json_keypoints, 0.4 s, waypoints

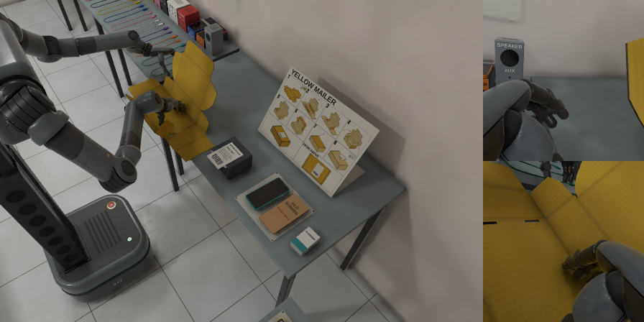R 514 -16 16, 3 1 -100, 86 51 3, 96, tips 17 -14 121, 29 107 123, 6 108 124, -18 108 120. L 676 226 50, 16 -73 -66, -98 -4 -20, 70, tips 16 -3 123, 27 -89 125, 6 -90 124, -16 -90 121. Base. Camera 138 -1083 1125, 35 50 -79, 83 -56 1
{"right": {"points": [509.6, -16.7, 135.5, 464.1, -45.6, 13.7, 563.5, 14.0, 17.5], "thumb": [17.1, -14.3, 121.1], "index": [29.2, 107.1, 123.0], "middle": [5.6, 107.9, 123.9], "ring": [-18.1, 108.1, 120.5]}, "left": {"points": [656.3, 314.2, 129.1, 631.6, 224.4, 41.0, 719.9, 228.1, 58.6], "thumb": [16.2, -2.9, 123.4], "index": [27.4, -89.3, 124.6], "middle": [5.6, -89.7, 124.4], "ring": [-16.5, -90.2, 121.0]}, "base": [0.0, 0.0, 0.000]}

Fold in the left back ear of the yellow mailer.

{"right": {"points": [513.2, -16.6, 123.5, 463.4, -46.8, 3.7, 562.7, 12.3, 3.3], "thumb": [18.8, -11.9, 122.1], "index": [29.5, 107.3, 123.0], "middle": [5.6, 110.3, 124.8], "ring": [-18.4, 107.3, 120.1]}, "left": {"points": [643.8, 274.9, 115.7, 616.1, 184.6, 29.0, 704.8, 187.0, 45.1], "thumb": [16.4, -2.6, 123.4], "index": [27.2, -89.5, 124.5], "middle": [5.6, -89.9, 124.4], "ring": [-16.8, -90.3, 121.0]}}
